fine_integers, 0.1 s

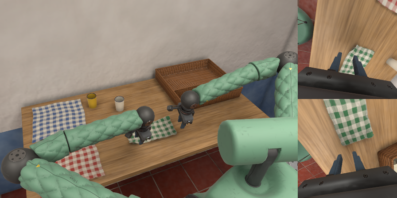R 598 -177 89, 22 -5 -97, 94 -24 22, 32. L 604 77 88, 25 -1 -97, 97 4 25, 35. Base. Camera -130 466 1019, 67 -40 -63, -48 -87 4
59824,-17659,8916,23377,18102,2089,3239,60419,7710,8807,20431,21155,2522,3472,0,0,0

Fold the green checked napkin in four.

62168,-18736,9721,24897,16771,1392,3539,59681,6099,9230,19086,22380,2248,3473,-2,1,-3
